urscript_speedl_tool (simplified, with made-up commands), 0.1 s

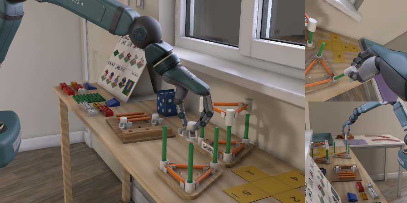R 96 304 884, 0 100 0, 95 0 -32, 16, tips 15 30 124, 24 61 125, 6 61 125. Base. Camera 1248, 0 28 96, 100 0 0

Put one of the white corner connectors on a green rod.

speedl(in_tool([0.000, 0.000, 0.000, 0.00, 0.00, 0.00]), a=5)
rq_move(252)
set_thumb([0.000, 0.000, 0.000])
set_index([0.000, 0.000, 0.000])
set_middle([0.000, 0.000, 0.000])
set_base([0.000, 0.000, 0.00])
